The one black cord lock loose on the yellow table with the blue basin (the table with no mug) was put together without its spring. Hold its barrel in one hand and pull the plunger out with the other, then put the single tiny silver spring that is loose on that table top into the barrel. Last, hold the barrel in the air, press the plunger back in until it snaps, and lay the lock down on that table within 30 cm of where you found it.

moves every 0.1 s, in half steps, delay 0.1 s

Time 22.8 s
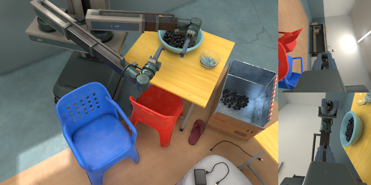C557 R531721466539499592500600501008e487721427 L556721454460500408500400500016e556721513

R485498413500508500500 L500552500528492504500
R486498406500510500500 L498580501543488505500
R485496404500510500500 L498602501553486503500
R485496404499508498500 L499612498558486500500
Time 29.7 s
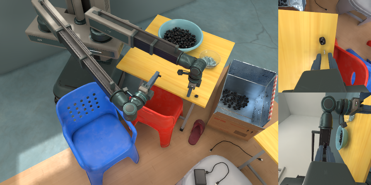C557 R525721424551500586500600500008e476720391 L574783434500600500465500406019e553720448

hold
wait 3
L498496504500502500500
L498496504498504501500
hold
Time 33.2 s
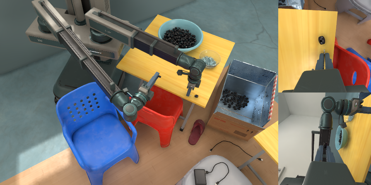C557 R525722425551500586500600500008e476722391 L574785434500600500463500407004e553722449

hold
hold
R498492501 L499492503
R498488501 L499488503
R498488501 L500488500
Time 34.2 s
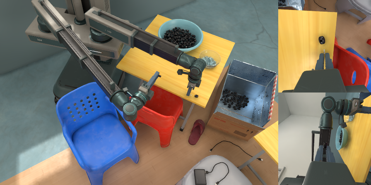C557 R525721425551500586500600500008e476721391 L574784434500600500463500407004e553721449

R498472501e500478500 L498472501e502478499
R499468503e500474500 L499468503e502474499
R499480503e501484502 L499478503e502484499
hold
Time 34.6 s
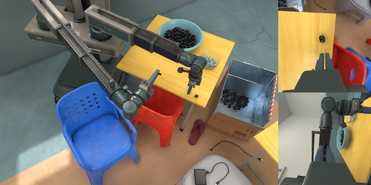C557 R525717425551500586500600500008e476717391 L574779434500600500463500407004e553717449

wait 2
L500496500
hold
L509496495500486500500
L518496487500468500500
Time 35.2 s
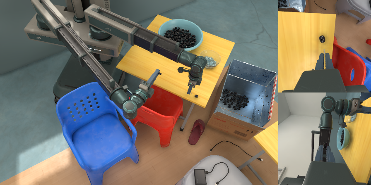C557 R525717425551500586500600500008e476716391 L574779434500600500463500407004e553716449

L516496488500472500500
L509496495
L500496500499498498500
L498496501
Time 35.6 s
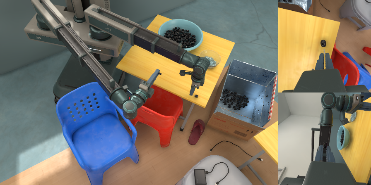C557 R525717425551500586500600500008e476716391 L577779432499600500479500402004e556716447

hold
R500502500e500506500 L501502502e503506498
R498512501e500518500 L499512503e503518498
R498520501e500526500 L498520501e502526499
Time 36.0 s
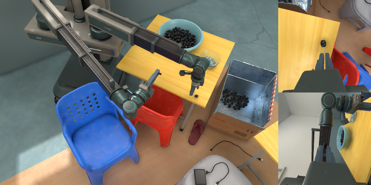C557 R525717425551500586500600500008e476717391 L577780432500600500479500402004e556717447

R498518501e500522500 L498518501e502522499
hold
hold
hold
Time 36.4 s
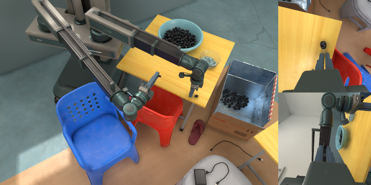C557 R525721424551500586500600500008e476721391 L577784432500600500479500402004e556721447

hold
L506496499
L511496498500498500500
L513496499
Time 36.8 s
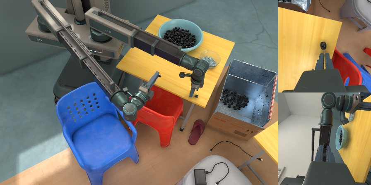C557 R525721424551500586500600500008e476721391 L578784432500600500479500402004e557721447

L512496500
L509496499
L506496499
L506496499
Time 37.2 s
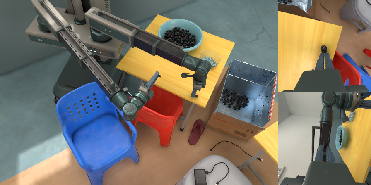C557 R525721424551500586500600500008e476721391 L580784432500600500480500402004e559721446

L504496500
hold
hold
hold
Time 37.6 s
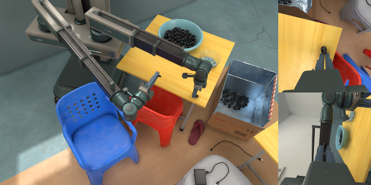C557 R525721424551500586500600500008e476721391 L581784431500600500480500402004e560721446

L501496502500500500522
hold
L498496501
hold
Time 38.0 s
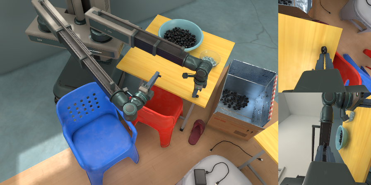C557 R525721424551500586500600500008e476721391 L581784431500600500480500402006e560721446

hold
hold
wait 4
L504496500
L511496498
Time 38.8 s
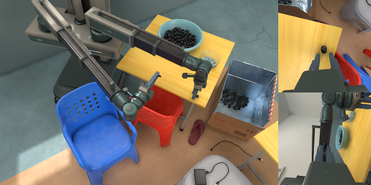C557 R525721424551500586500600500008e476721391 L581784431500600500480500402026e560721446

L518496499500498500500
L520496498
L515496498500498500500
L509496499
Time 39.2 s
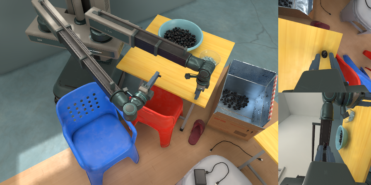C557 R525721424551500586500600500008e476721391 L585784431500600500481500402026e564721445

hold
L500496500500500500488
hold
hold
hold
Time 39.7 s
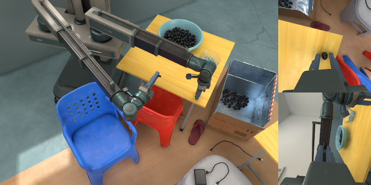C557 R525721424551500586500600500008e476721391 L586784430500600500481500402026e565721444

hold
hold
hold
hold
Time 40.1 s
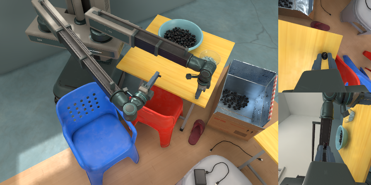C557 R525721424551500586500600500008e476721391 L586784430500600500481500402017e565721444

L480494514491488505500
L461492528483474510500
L442488544474464515500
R499496503501500502500 L430484551470456520500
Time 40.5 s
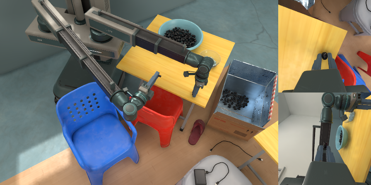C557 R525721424551500586500600500008e476720391 L580783434495599491494491401017e563720450

R503494510506500510500 L422478556468454524500
R510494517514498520500 L417472557468452524500
R515492526521496532500 L418466558469452526500
R517492529525496538500 L422460556470454527500
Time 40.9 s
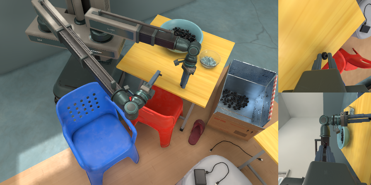C557 R527721427550499586489599507008e477721392 L563779446486593465532471410017e551721475

R517492532526496540500 L436454545469458530500
R517490532527494542500 L451448534469462535500
R520492533526494543500 L462442525470466539500
R519492531525494541500 L468434521469468542500
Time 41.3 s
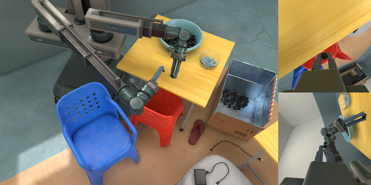C557 R531719434547497588458587525008e482721397 L551769456480577440565465433017e539721497

R517490529525494541500 L475424517467472543500
R519490531526494543500 L480414514464476545500
R520490533526494543500 L486406508462482546500
R519492531523494542500 L491398505461488544500
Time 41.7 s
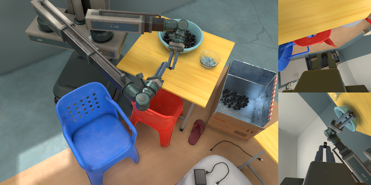C557 R535718440544495589432563537008e488721402 L546753459473551418587477457017e537721511

R519492531524492544500 L497388502460494545500
R519490531524492544500 L500386500460500543500
R520490533523492542500 L500408500468504533500
R521490539523492542500 L497436499478506522494
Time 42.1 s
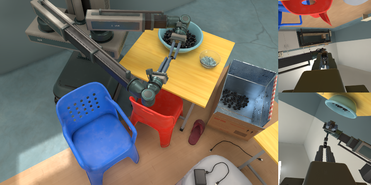C557 R540717447541494591414531541008e494721407 L545731460465516408593495464017e541721518

R526492552521494539500 L499464498488504512500
R528492562517494532500 L500484500496502505494
R523494558509496518500
R516496542503500505500
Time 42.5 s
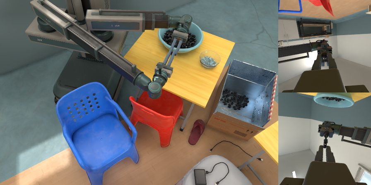C557 R546716459538492592408501538008e500721416 L545725460462507408592500462016e544721518

R509496523
hold
R498496501500500500500
R497496499
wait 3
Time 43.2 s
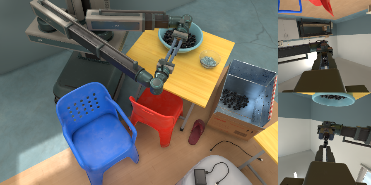C557 R547716463539492592408500539008e502721421 L545725460462507408592500462016e544721518

hold
hold
L497496499
L496496498
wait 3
